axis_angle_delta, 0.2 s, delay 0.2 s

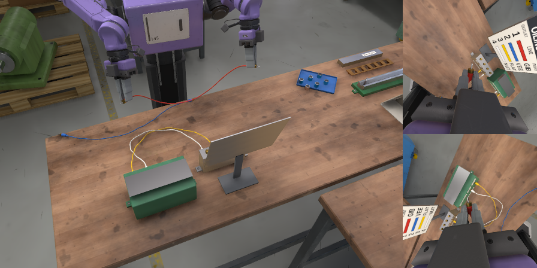R 583 -221 343, 46 -4 -89, -62 -73 -29, 12. L 536 238 353, 40 1 -92, 70 -64 30, 12. Base. Camera 1410 -174 1069, -63 16 -76, 25 97 -1

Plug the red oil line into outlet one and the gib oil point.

right position: -1.0 2.7 -12.2; rotation: -0.24 0.32 0.92 22.6; gripper: 0.0
left position: -1.6 -4.6 -12.2; rotation: 0.21 0.40 -0.89 19.6; gripper: 0.0
base: 0.0 0.0 0.0
